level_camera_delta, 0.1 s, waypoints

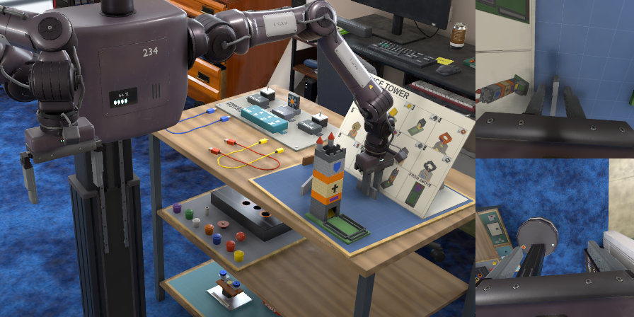R -297 650 1081, 0 100 0, -85 0 -53, 110. L 411 1028 1731, 0 100 0, -83 0 -56, 31. Base. Camera 1861, 1 48 88, 100 -2 0

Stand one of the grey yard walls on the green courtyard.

R500500500500500500500 L499501500500499500476 B500500500
